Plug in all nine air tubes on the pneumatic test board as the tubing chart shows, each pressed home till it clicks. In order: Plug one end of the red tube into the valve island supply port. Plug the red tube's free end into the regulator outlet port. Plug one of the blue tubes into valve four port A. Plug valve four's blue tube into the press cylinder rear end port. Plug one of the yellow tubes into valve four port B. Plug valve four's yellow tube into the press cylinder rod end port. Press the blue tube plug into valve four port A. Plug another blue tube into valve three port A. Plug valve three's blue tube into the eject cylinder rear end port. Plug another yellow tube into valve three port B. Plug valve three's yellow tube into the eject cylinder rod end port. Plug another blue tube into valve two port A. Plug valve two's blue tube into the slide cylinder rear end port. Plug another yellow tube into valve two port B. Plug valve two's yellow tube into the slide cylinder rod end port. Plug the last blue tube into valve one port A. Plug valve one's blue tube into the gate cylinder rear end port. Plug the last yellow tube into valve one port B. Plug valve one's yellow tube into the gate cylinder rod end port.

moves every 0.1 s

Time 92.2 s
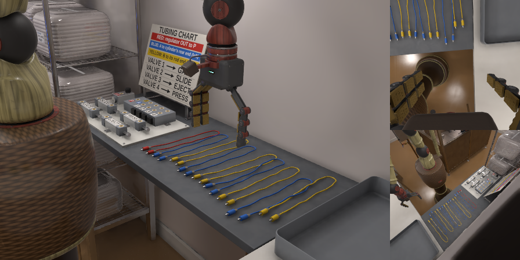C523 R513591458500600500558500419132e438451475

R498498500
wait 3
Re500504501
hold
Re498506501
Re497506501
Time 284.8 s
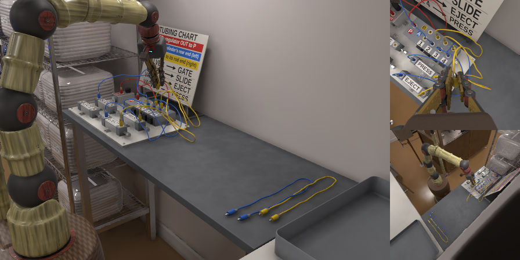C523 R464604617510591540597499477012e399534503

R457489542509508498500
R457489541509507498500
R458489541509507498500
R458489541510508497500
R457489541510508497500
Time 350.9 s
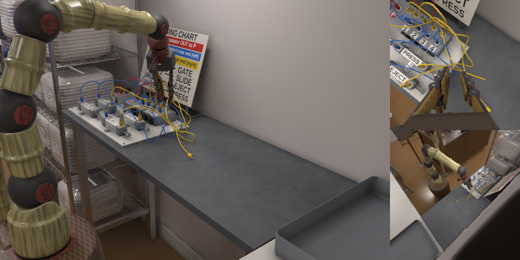C523 R474616604506595531598500481024e402536503

R520514464489483501500
R520516464489483500500
R520520464489483499500
R520525463489483499500
R519532464489483498500
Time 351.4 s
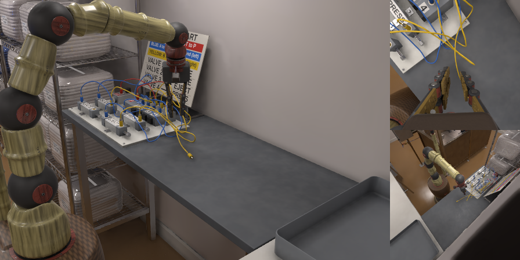C523 R484625586499599515599500510024e409538506

R519538465490484498500
R517541468491486497500
R514540473493488498500
R510531480495491498500
R506521486496494498500
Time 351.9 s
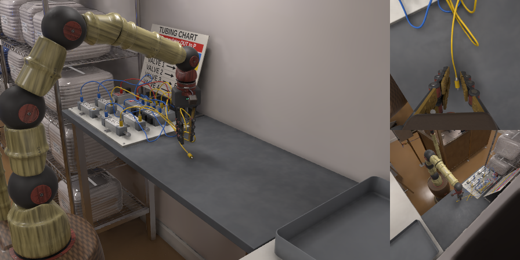C523 R492644572499600502594501533024e416541509

R503509492
hold
hold
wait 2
R500499499
R500500499
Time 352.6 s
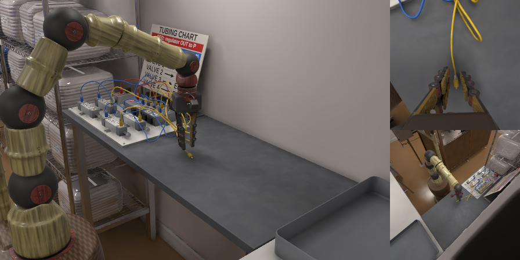C523 R493647571500600500594500535024e416541509

hold
hold
hold
R501504496500499500500
R502510493500498500500
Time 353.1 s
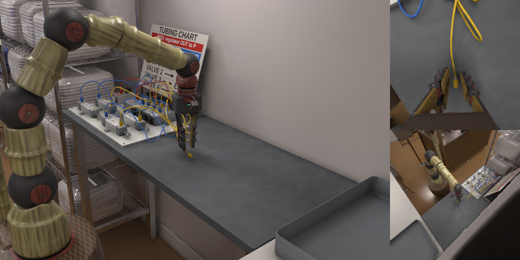C523 R493649570500600500593500536024e416541510

R503514490500497500500
R503513489500497500500
R502508492
hold
hold
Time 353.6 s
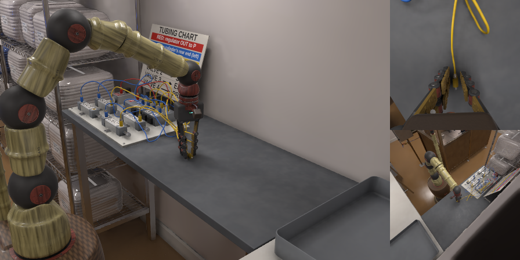C523 R494654567500600500592500539024e418542509

R499498499500500500483
hold
hold
hold
hold
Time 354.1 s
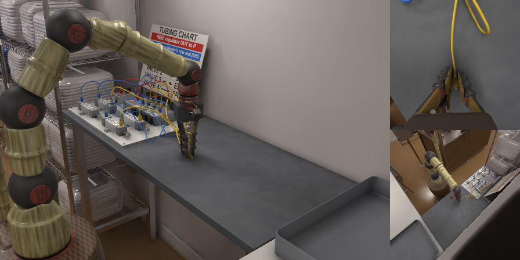C523 R494653567500600500592500539014e418542510

hold
hold
hold
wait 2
R499490500501501500500
R498480501502502500500
